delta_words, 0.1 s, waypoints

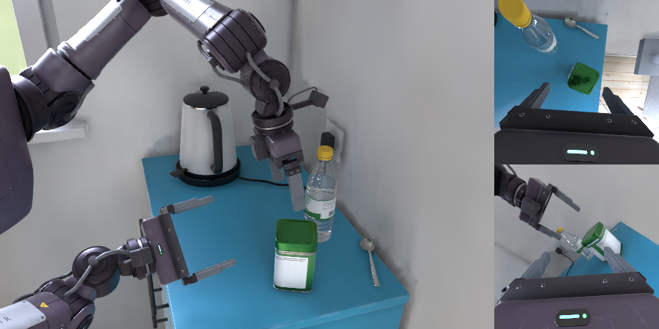R -49 479 631, 90 -6 43, 35 70 -62, 106. L 76 419 681, 22 97 -2, 25 -7 -96, 104. Camera 614, 0 48 88, 100 -1 0

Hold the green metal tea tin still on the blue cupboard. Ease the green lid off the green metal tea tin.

R right 30 down 33 away 17 tipnear 28 cw 14 tipleft 3 L right 7 down 10 near 15 tipaway 3 cw 13 tipright 2
